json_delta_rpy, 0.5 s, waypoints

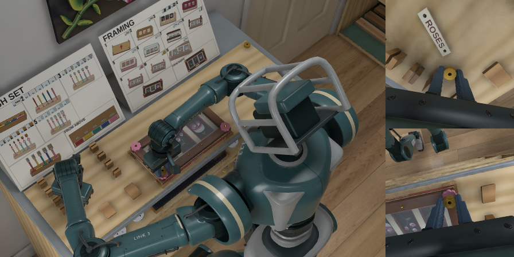R 332 159 76, 0 1 -100, 0 100 1, 23. L 437 416 24, 0 0 -100, -87 -50 -1, 23. Base. Camera -326 693 1588, 39 -39 -83, -67 -74 3

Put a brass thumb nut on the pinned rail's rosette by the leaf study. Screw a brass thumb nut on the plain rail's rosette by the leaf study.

{"right": {"position": {"x": -0.1, "y": 0.0, "z": -1.3}, "rotation": {"roll": 0.0, "pitch": 0.1, "yaw": 0.0}, "grip": 0.31}, "left": {"position": {"x": -0.1, "y": -1.0, "z": 37.0}, "grip": 0.10}, "base": {"forward": 0.0, "left": 0.1, "turn_left": 0.0}}
